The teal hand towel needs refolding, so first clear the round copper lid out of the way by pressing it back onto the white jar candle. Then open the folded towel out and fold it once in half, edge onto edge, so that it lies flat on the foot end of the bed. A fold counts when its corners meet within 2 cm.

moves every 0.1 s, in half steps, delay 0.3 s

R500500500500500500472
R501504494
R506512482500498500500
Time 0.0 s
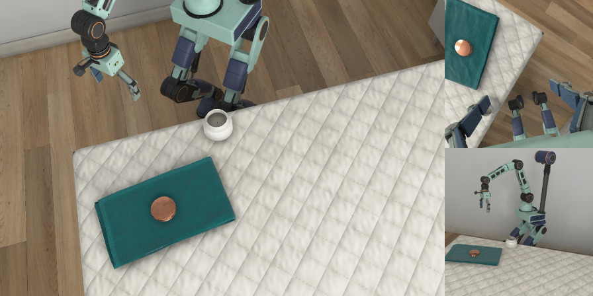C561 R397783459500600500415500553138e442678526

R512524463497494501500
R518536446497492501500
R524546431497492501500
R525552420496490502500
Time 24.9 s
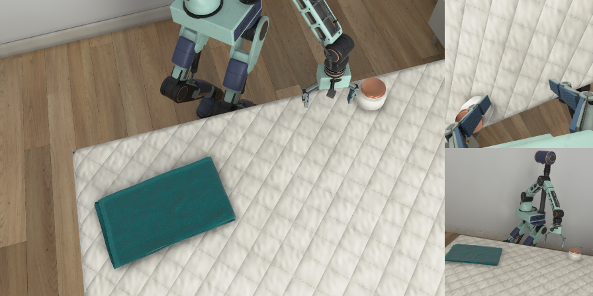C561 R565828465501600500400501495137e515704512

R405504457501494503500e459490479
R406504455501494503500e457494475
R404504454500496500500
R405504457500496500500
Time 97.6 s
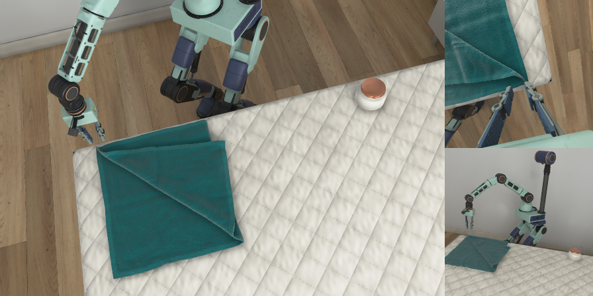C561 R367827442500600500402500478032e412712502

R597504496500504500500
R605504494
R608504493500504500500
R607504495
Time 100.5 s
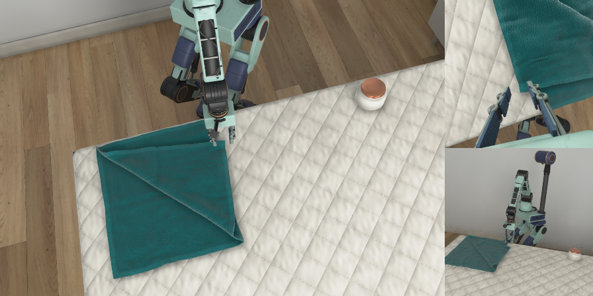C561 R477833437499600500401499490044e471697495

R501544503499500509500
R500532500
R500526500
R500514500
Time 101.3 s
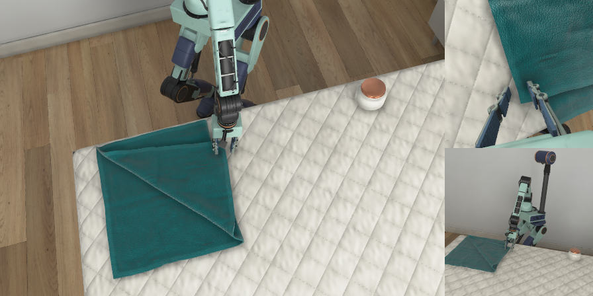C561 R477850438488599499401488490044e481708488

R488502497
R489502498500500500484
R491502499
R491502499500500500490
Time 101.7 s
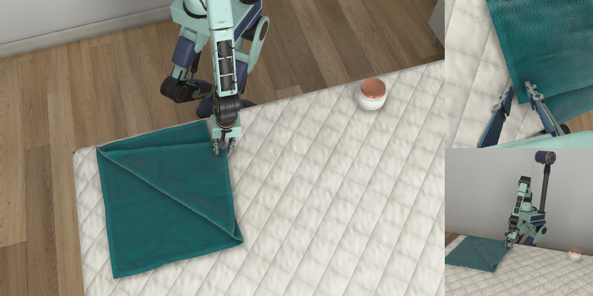C561 R475851438488599499401488490027e481708488

R491502499
R491502499500500500494
R491502499500500500495
hold
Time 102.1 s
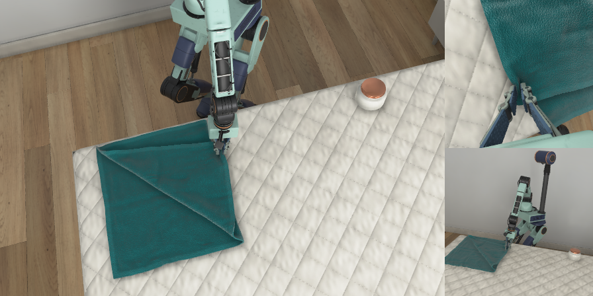C561 R473851437488599499401488490011e479709487

R497500501
hold
R498496499
R498492499500500500490
R496478500
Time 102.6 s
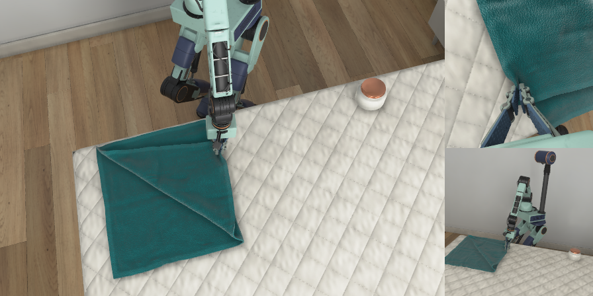C561 R472851437488599499401488490005e478708487

R491464499
R485454498
R480456498
R487472499
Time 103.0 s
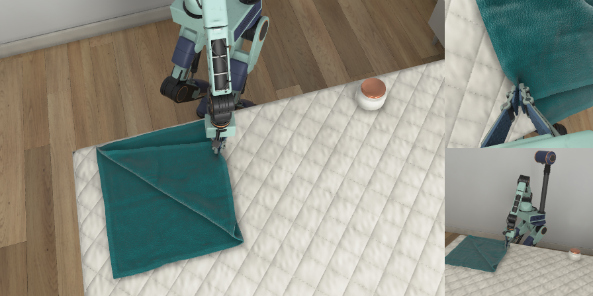C561 R471848437488599499401488490004e478707488

hold
hold
hold
R498494496499496497500
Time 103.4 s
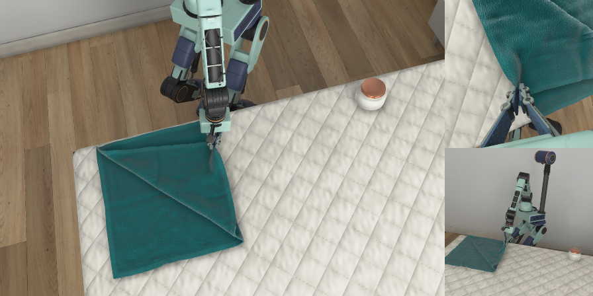C561 R468840437488599499401488490004e475701492

R495484493498492496500
R492470486499484495500
R490460478499476490500
R483448469497470489500
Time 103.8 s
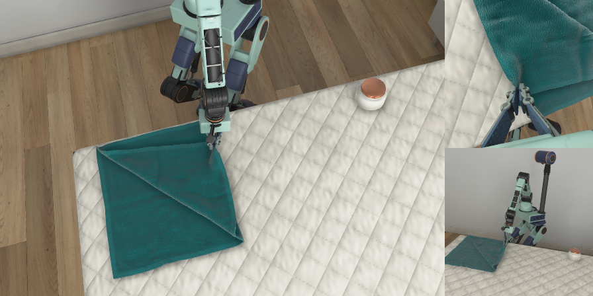C561 R468839436489599498401489488004e474701492

R479444465496468491500
R472438456494468494500
R463436448492466498500
R456436440490466501500
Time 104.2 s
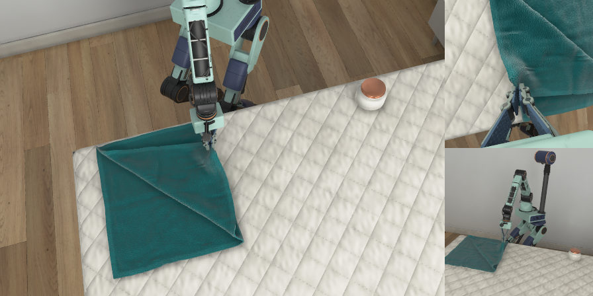C561 R465829431496600495405494470004e466697495

R450438434489468503500
R446446429487470506500
R441452426486470508500
R442462425485470510500
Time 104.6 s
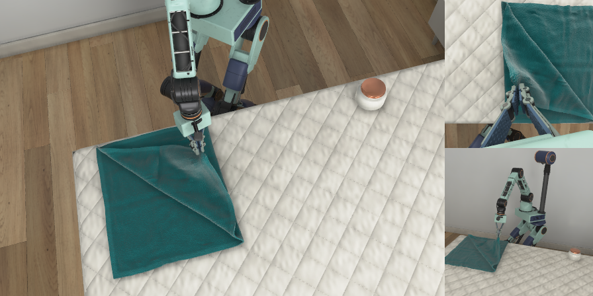C561 R456815419499599488415493447004e456694498

R438468420484470512500
R438478420484470512500
R437486417483472513500
R438496420482472515500
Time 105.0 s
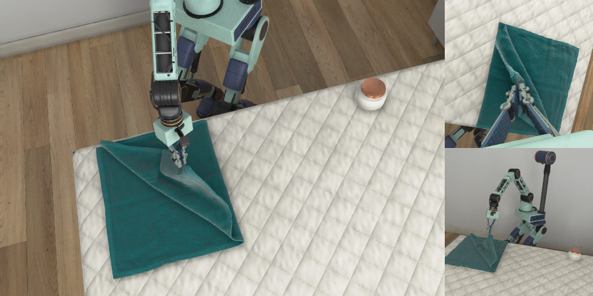C561 R444805403497597478430482431004e449696497

R439504421481472517500
R439512421483474518500
R441520422482476519500
R444528426482476519500
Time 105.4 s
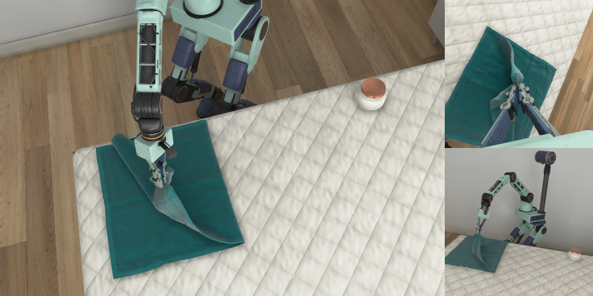C561 R430803385493594466449467420004e442704491

R446534429481476521500
R450542434483476522500
R454548439483476522500
R457554443482478524500
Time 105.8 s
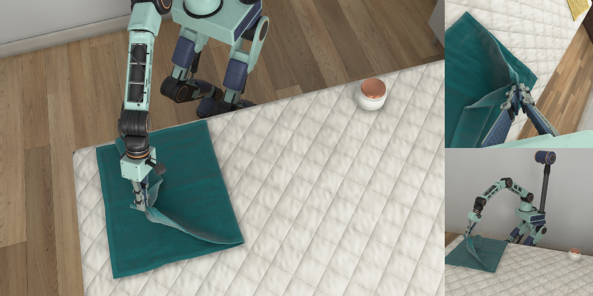C561 R416808368488588453470452417004e436717485

R463556448482480524500
R470558455484482523500
R475556463485484522500
R482554471485484522500
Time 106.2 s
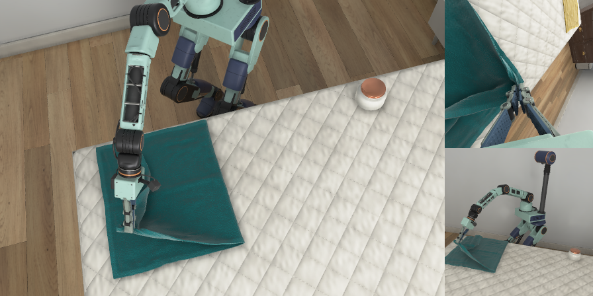C561 R406818356483579441493439421004e433732479

R485552475485486522500
R487554479486486520500
R487558479486488520500
R485556482486488520500
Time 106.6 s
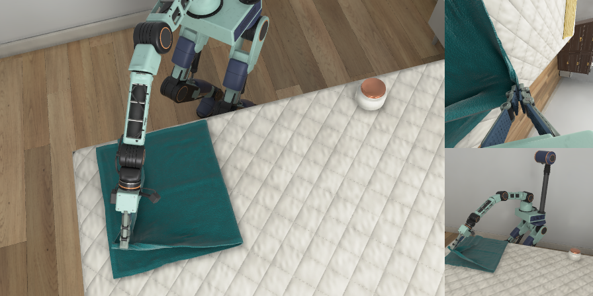C561 R400830348479569431513432428004e432746476

R489552482489488519500
R491538488491492516500
R495526493494494510500
R497510494
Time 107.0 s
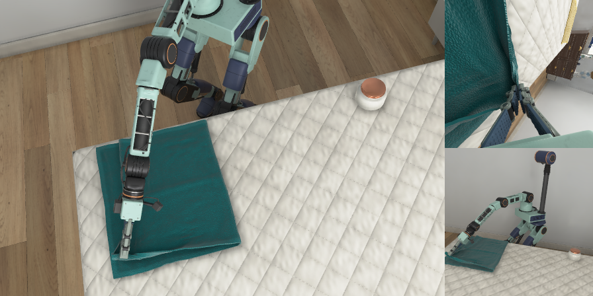C561 R397843344477559423530429436004e433761475

R497504498499500502500
hold
hold
R505502491500498500500
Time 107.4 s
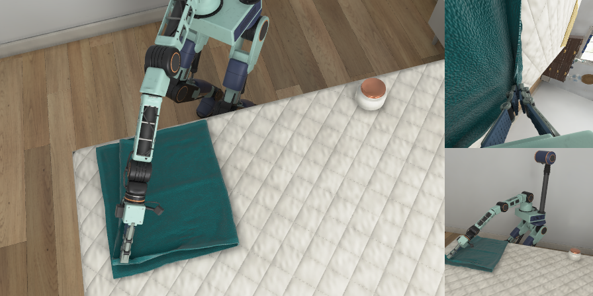C561 R396847342476555420536429440004e434772475

R497502489500498500524
R487498495
R491490499
R498488499
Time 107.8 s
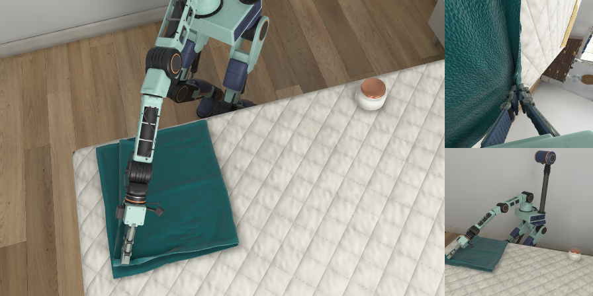C561 R397847342476555420537429440004e434774475

R502486501
R507474508
R508454518
R508442537
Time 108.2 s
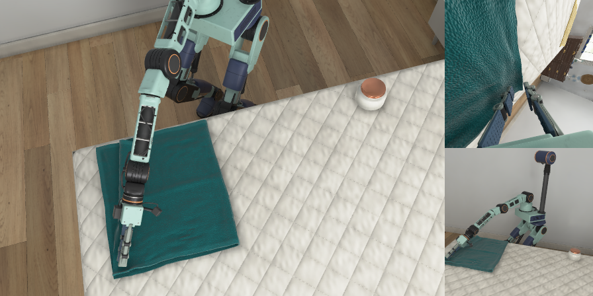C561 R395846341476555420537429440028e433776476

R509436552
R511434557500502500500
R514444552
R512470530
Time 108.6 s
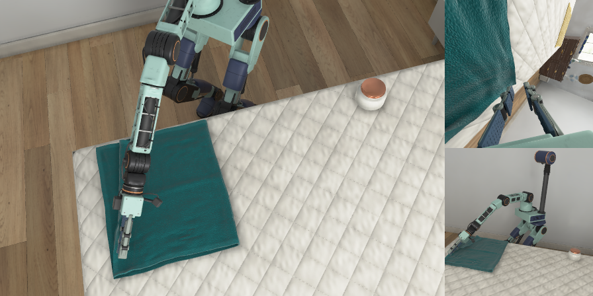C561 R397836347476554420537428441028e437755473

R506492510
hold
hold
hold
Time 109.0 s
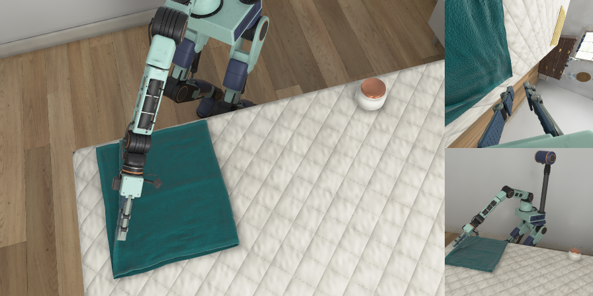C561 R399826356476554420537428441028e446734475

hold
R501502498
R501504498
hold
hold
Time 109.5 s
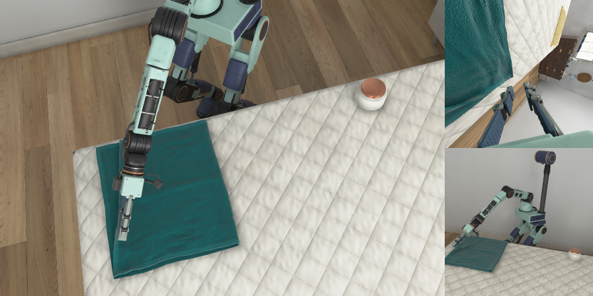C561 R400826355476555420537428440028e446734475

hold
R503502511504502498500
R504504525509502496500
R503506546515504495500
R505510563519506490500
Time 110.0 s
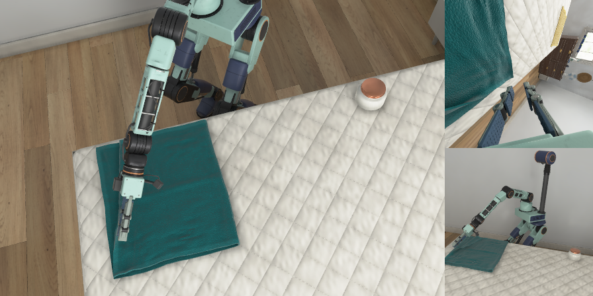C561 R400826355476555420537428440028e446735475

R509514579526508487500
R511516589529508487500
R511516592530508485500
R511516592531510486500
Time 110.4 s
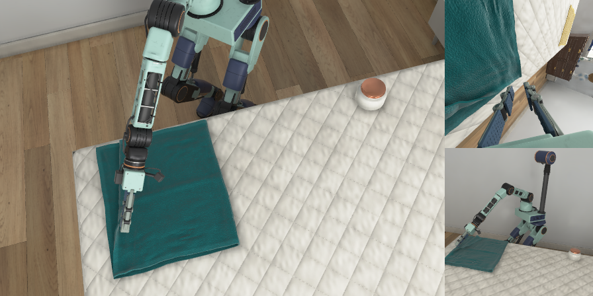C561 R401828365476563426531433432028e444727478

R511514592531510486500
R513516593531508486500e456470537
R509516593530508485500e460478533
R510516594531510483500e464482530
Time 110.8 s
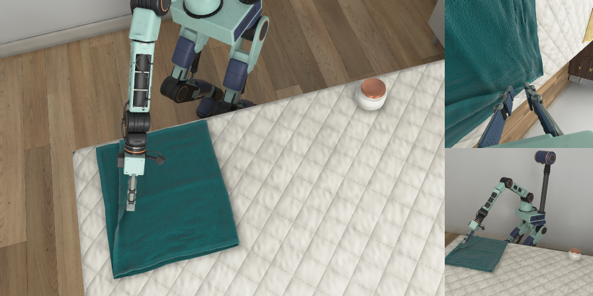C561 R403831384479580443520447418028e436715486

R511516592531510483500
R510516594532508484500
R510516594531508486500
R511514592530510485500
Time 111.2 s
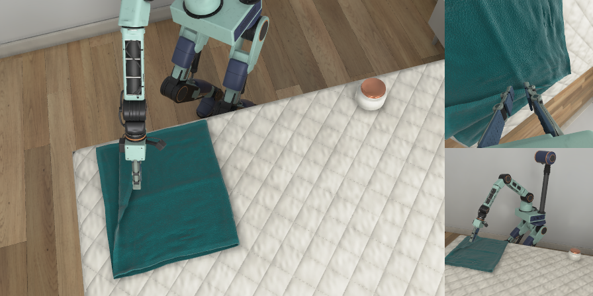C561 R405834405485592464509465407028e428709493

R511512585527508486500
R508512574525506489500
R505510551518506492500
R504506533513504494500
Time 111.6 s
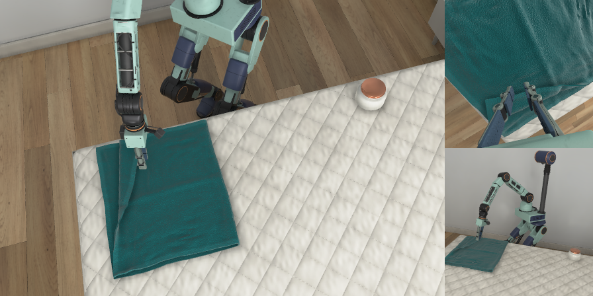C561 R408837425493599486499486401028e422707498

R503502515
hold
R500500500
hold
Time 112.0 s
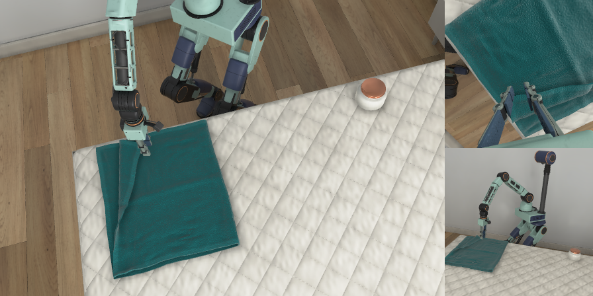C561 R409839437499600499495499400028e420707500

hold
hold
hold
R497500501
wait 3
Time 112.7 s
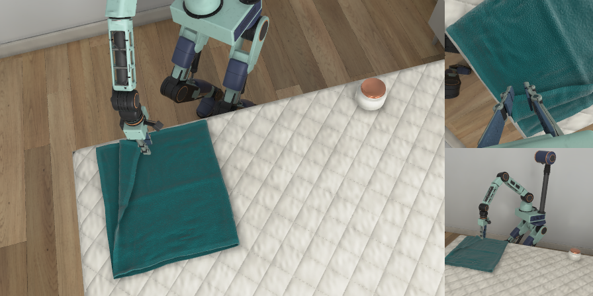C561 R409839438500600500495500400028e419708500

R500510500
R498522503
R495532504
R495534504
R498532503
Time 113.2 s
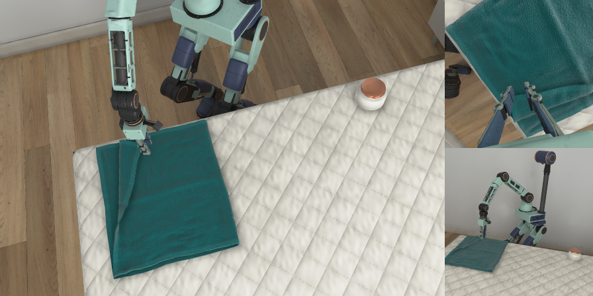C561 R409840438500600500495500400028e419708499

R498524503
R498514503
hold
R498500499
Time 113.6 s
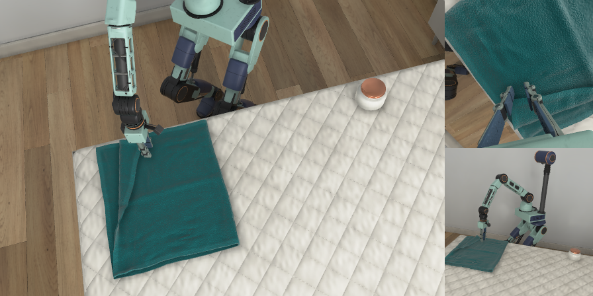C561 R408847439500600500495500400028e418712497

hold
R498500499
R491500499498498499500
R481500501498496499500
R475498499500494500500
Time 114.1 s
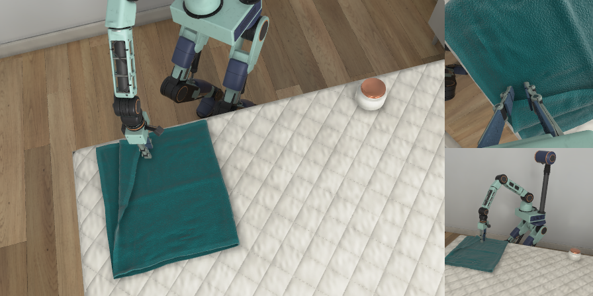C561 R408849439500600500495500400028e417713497

R473498498500492500500
R470500499500494500500
R469500498500496500500
R468500500
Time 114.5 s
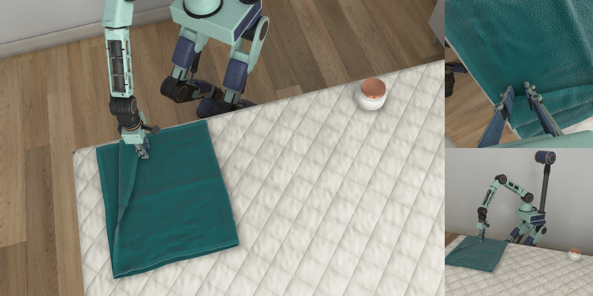C561 R404848439500600500498500400028e415714498

R466498499
R466498499
R466500499
R466500499
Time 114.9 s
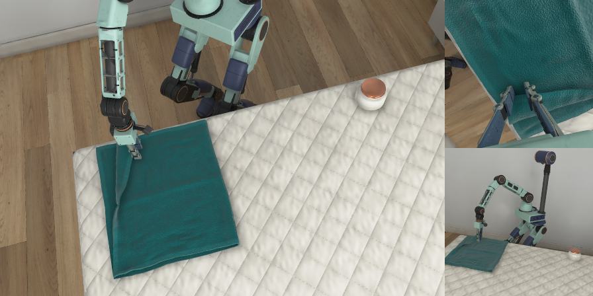C561 R398848438500600500501500400028e411716499

R467498497
R466496499
R463494500
R464492498
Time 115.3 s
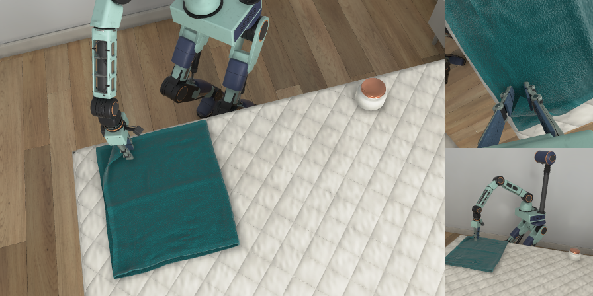C561 R391848438500600500501500400028e408719501

R464488498
R471474497
R478460499
R484450500
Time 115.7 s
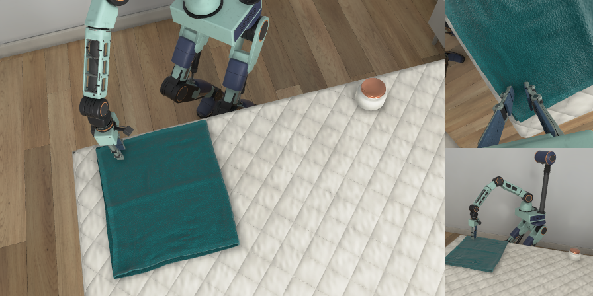C561 R382847438500600500501500400028e405721502

R486448501
R491456499
R494468499
R497484498
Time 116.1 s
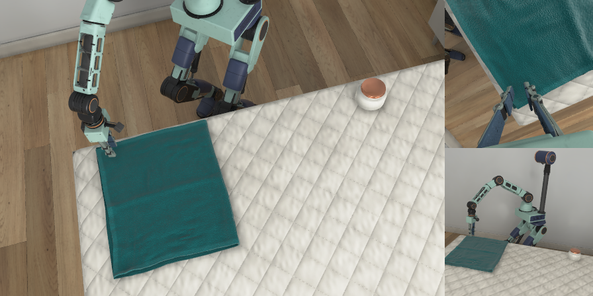C561 R377839438500600500501500400028e404718505

hold
hold
hold
R497508498
